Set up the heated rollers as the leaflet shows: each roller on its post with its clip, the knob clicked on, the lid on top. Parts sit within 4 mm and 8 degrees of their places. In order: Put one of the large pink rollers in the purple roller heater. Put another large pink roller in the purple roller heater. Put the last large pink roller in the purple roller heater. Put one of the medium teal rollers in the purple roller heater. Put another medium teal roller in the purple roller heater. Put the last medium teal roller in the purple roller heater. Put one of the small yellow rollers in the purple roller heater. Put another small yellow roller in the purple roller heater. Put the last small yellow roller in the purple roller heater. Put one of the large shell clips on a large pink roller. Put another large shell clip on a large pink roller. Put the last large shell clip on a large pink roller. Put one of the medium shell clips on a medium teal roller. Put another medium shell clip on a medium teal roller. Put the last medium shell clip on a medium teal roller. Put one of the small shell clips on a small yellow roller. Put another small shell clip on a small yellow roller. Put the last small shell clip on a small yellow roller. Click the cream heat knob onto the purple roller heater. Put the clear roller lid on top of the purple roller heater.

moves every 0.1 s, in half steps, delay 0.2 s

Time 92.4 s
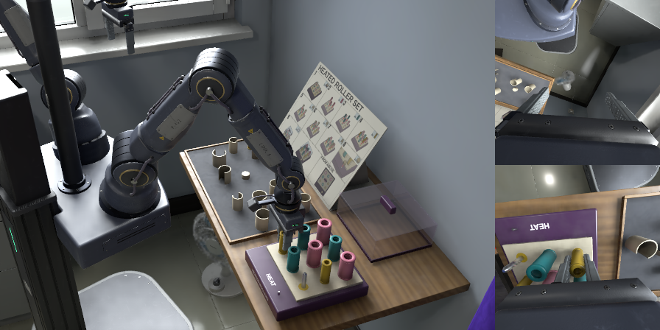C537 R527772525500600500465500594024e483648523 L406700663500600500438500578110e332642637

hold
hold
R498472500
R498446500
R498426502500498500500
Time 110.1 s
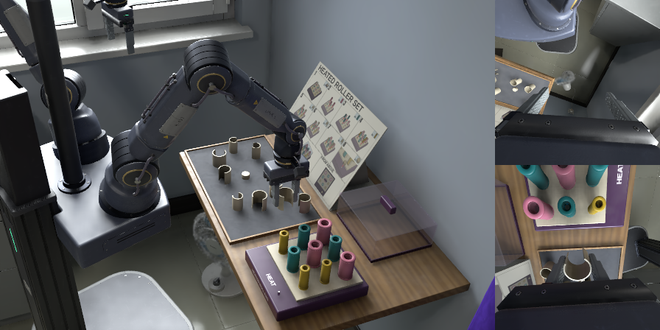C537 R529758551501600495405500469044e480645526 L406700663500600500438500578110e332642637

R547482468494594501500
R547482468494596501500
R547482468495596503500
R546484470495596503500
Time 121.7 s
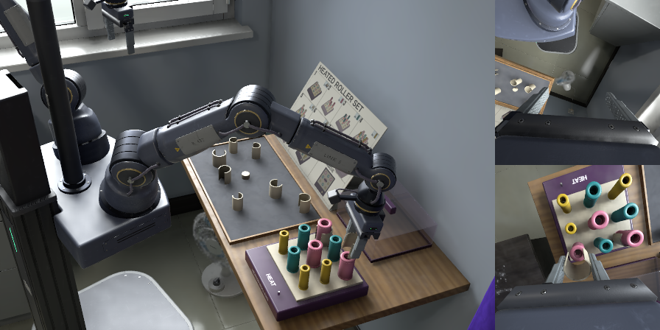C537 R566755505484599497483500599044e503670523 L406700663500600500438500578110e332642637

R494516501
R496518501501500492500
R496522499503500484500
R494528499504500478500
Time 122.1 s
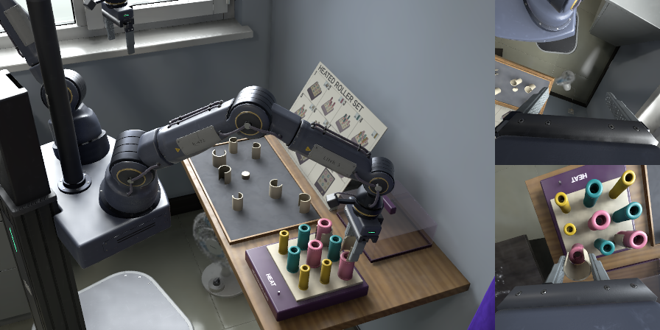C537 R565759505484599497483500599044e504670523 L406700663500600500438500578110e332642637

R496540499504500478500
R498554500503500484500
R498562500
R498548500
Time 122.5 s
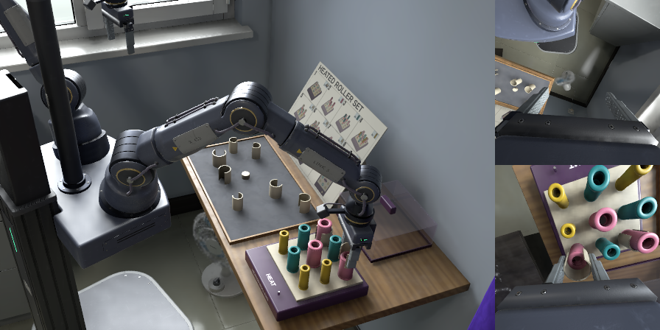C537 R565765505496600499483500599044e501667521 L406700663500600500438500578110e332642637

R498530500
hold
hold
hold
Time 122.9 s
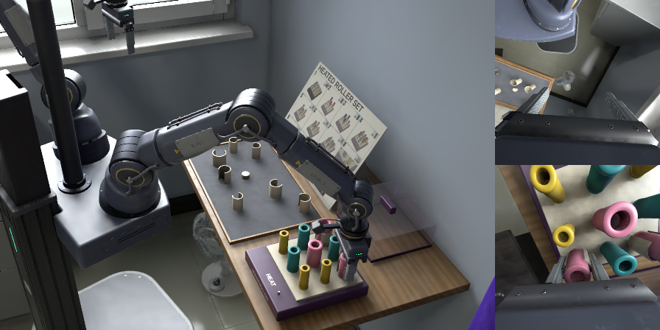C537 R565776505500600500483500599044e503671520 L406700663500600500438500578110e332642637

R496500499500500500510
R496500499500500500508
hold
hold
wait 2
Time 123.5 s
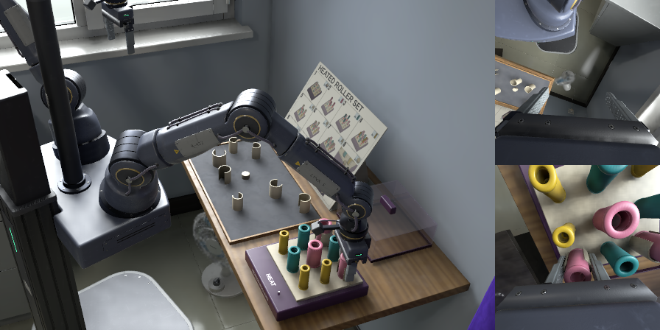C537 R565776505500600500483500599051e503671520 L406700663500600500438500578110e332642637

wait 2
R498470500
R498442500
R498416502
R495414505
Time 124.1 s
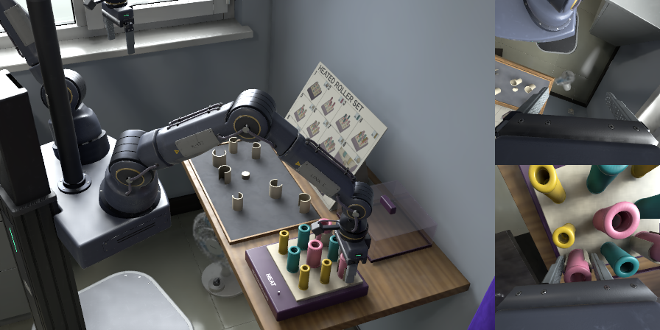C537 R565775505500600500483500599052e503670520 L406700663500600500438500578110e332642637

R483428523500508500500
R469448545500516502500
R452472571500526502500
R442490585500532500500
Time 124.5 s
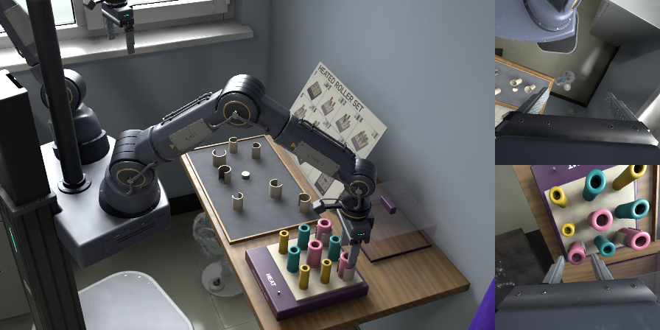C537 R564758507500600500485500599052e497661522 L406700663500600500438500578110e332642637

R436502594500536500500
R434504596500536500503
R433504597500536500500
R434504596500536500500
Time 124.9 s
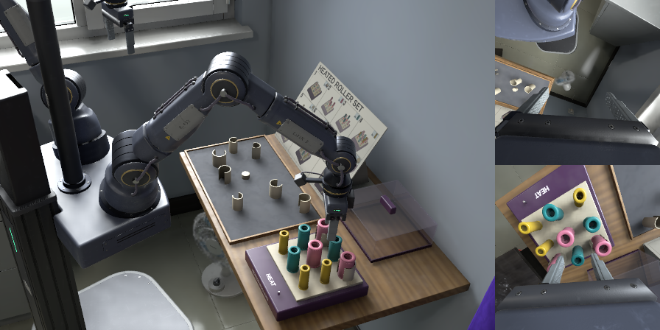C537 R553755523500600500506500600052e489652528 L406700663500600500438500578110e332642637

R435506596502536500500
R436506594502536500500
R435506596500536500500
R433504597500536500500
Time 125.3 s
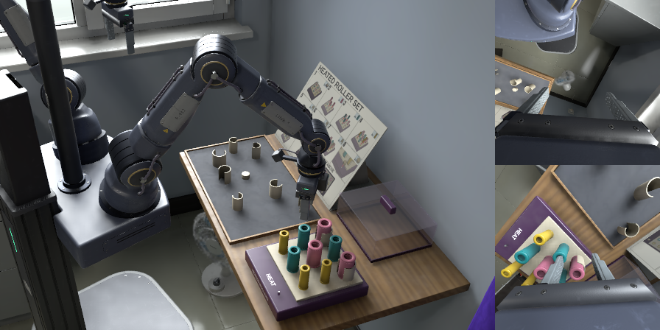C537 R540757543500600500531500595055e482645535 L406700663500600500438500578110e332642637

R434504596500536500500
R434506596502538500500
R435506596502538500500
R436506594500536500503
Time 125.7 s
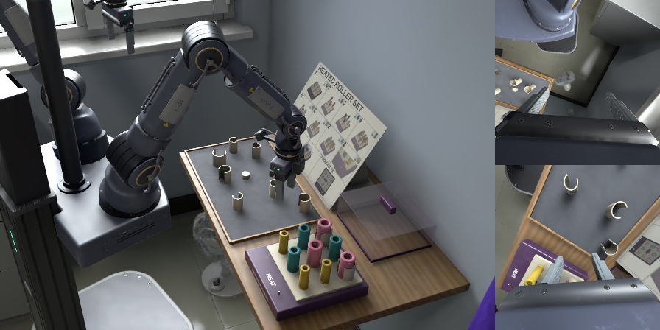C537 R527758563500600500554500584055e477642543 L406700663500600500438500578110e332642637

R434506596500536500500
R435506596500536500500
R435504596502536500500
R435504596502536500500
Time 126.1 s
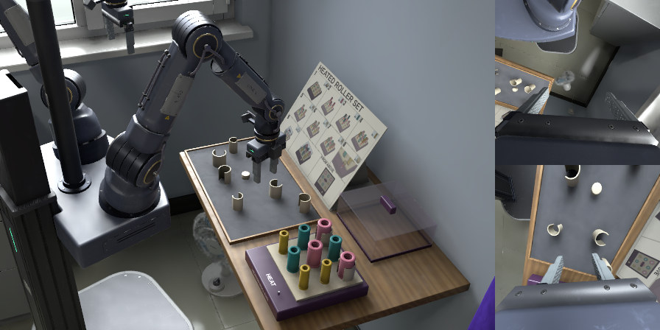C537 R514760582500600500574500567058e472641555 L406700663500600500438500578110e332642637

R436506594502536500500
R435506596500536500500
R436506594500536500500e458514563
R434508594502536500500
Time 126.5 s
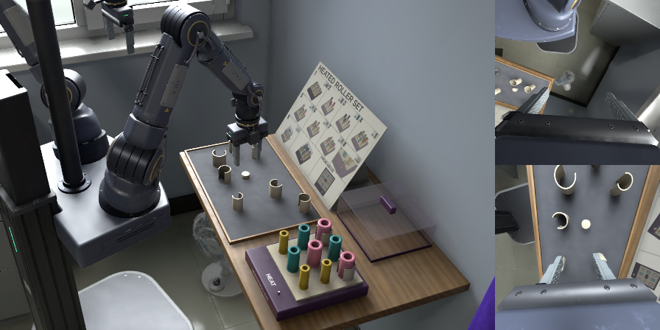C537 R501761602500600500589500546058e464641569 L406700663500600500438500578110e332642637

R436516592502536500500
R444524583500532500500
R455538569500526500500
R467548547502518500500
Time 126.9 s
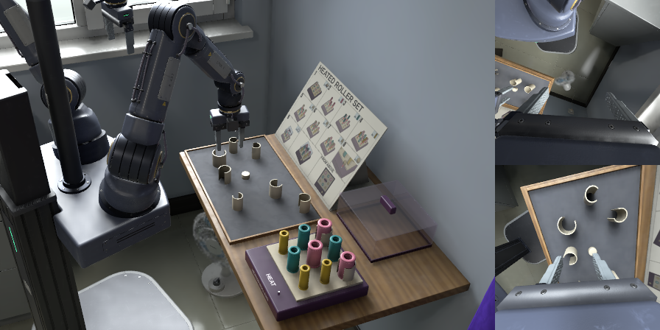C537 R488763621500600500597500522058e455645582 L405700663500600500438500578110e332642637

R482540523502510500500
R492524509502504500500
R498510500
hold
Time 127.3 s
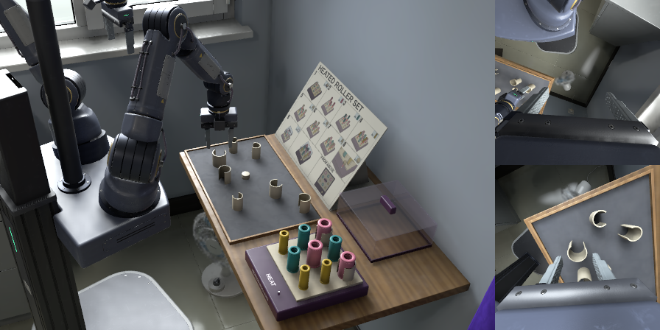C537 R481772633500600499600500508058e450652594 L405700663500600500438500578110e332642637

hold
hold
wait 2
R503500496
hold
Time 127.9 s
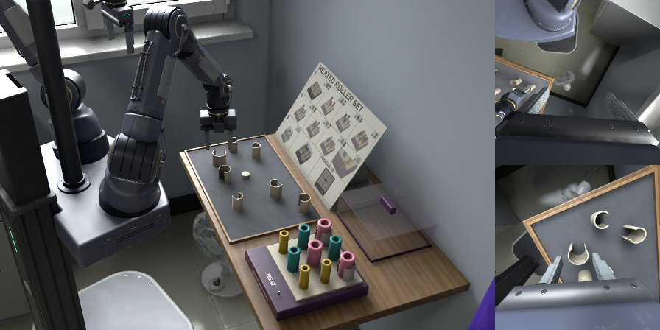C537 R480773633500600500600500508058e450653594 L405700663500600500438500578110e332642637

hold
R500498498
hold
R500502498
R498520498
R498540498
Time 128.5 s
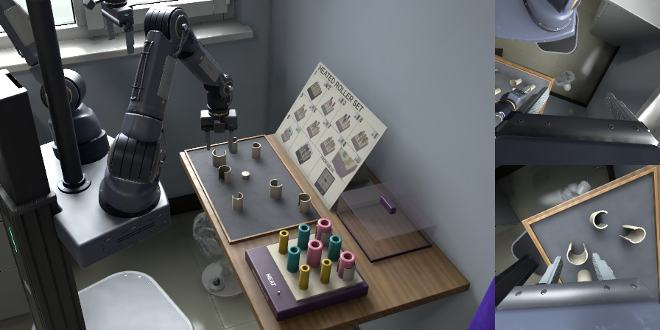C537 R481773633500600500600500508058e451653594 L405700663500600500438500578110e332642637

R499550496
R500550498
R500536498
R500518498500500500478
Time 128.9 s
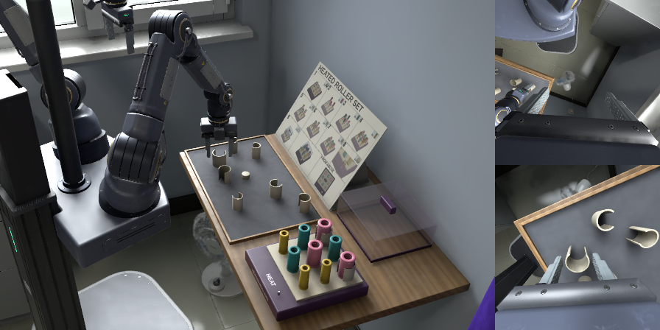C537 R481781633500600500600500508058e452657598 L405700663500600500438500578110e332642637

R498506498
R498502498
hold
hold
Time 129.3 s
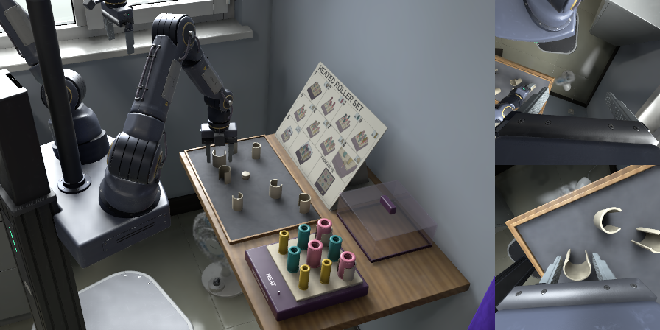C537 R481785633500600499600500508055e454660601 L405700663500600500438500578110e332642637

R500500498
hold
hold
R500500498502500500490
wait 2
R500472498
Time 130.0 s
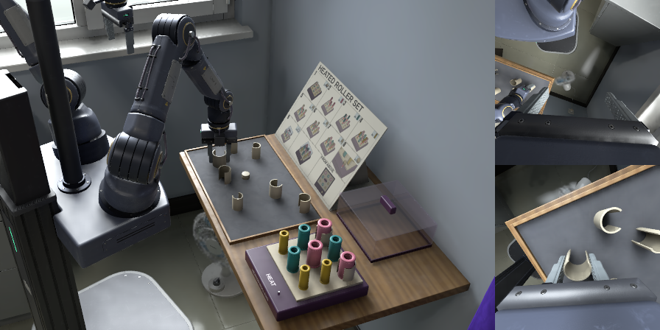C537 R481785633500600500600500508044e454660601 L405700663500600500438500578110e332642637

R500444498
R499422494
R505420487500496500500
R519430465500484500500
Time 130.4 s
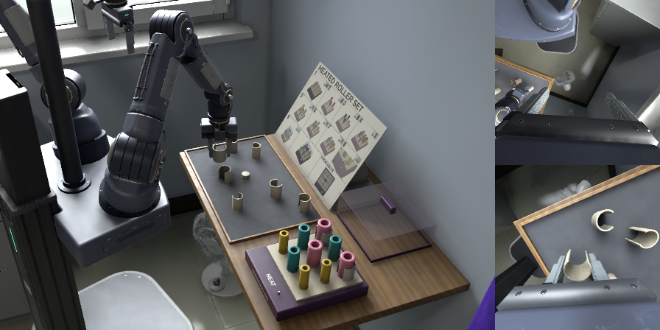C537 R481778633500600500600500508044e453657598 L405700663500600500438500578110e332642637

R536444437502470500500
R549464413502458500500
R552476404502452500500
R555484400502450500500
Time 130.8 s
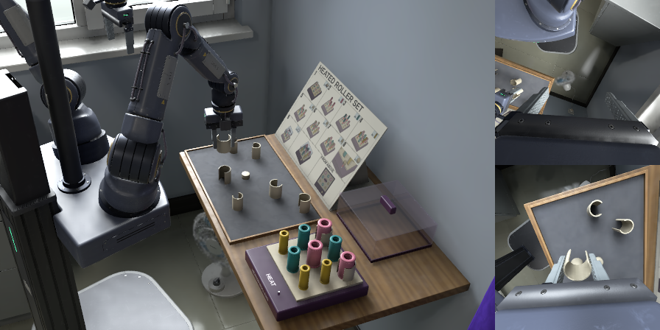C537 R486765624500600502597500523044e453647586 L405700663500600500438500578110e332642637

R555484398504450503500
R555484398504452503500
R555484400502450502500
R555484398502450502500
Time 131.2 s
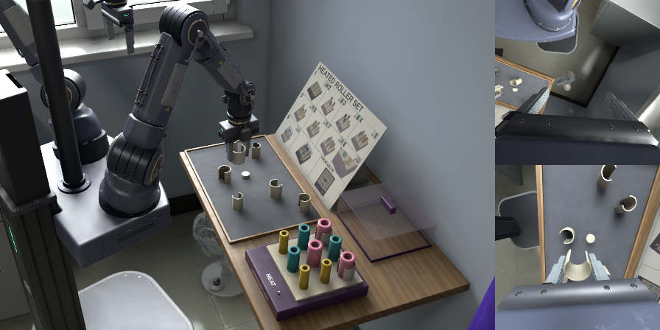C537 R497762604498600504584500555044e464642569 L406700663500600500438500578110e332642637

R556486396502450502500
R556486396502450502500
R556484396502448502500
R553484400502450502500
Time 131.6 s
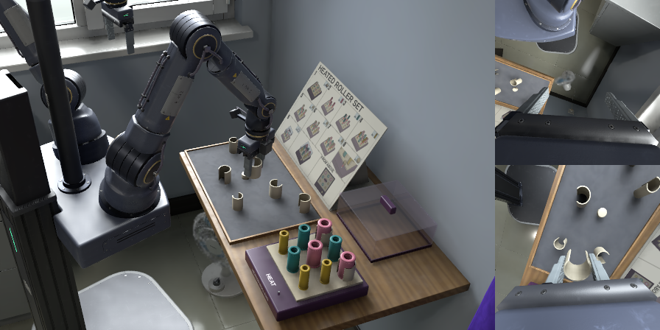C537 R509759583495600504559500580044e472640552 L406700663500600500438500578110e332642637

R553484398501450504500
R555484398499450504500
R555484398499448504500
R555484398500448502500
